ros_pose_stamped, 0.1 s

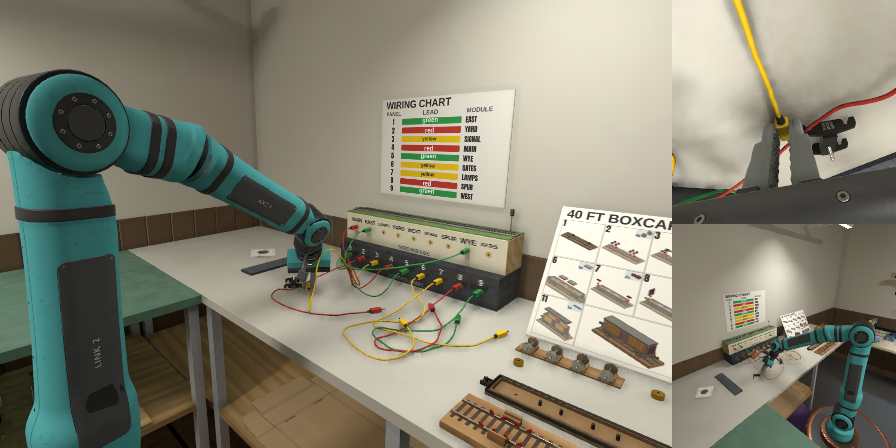R 655 -140 19, 48 17 -86, -33 94 0, 11. Camera -335 -447 417, 95 22 -21, 22 -97 0
pose: {position: {x: 0.6553, y: -0.1400, z: 0.0194}, orientation: {x: -0.161, y: 0.952, z: 0.043, w: 0.258}}
gripper: {position: 0.0109}

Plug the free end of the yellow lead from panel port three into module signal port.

pose: {position: {x: 0.6366, y: -0.1409, z: 0.0313}, orientation: {x: -0.160, y: 0.952, z: 0.043, w: 0.257}}
gripper: {position: 0.0000}
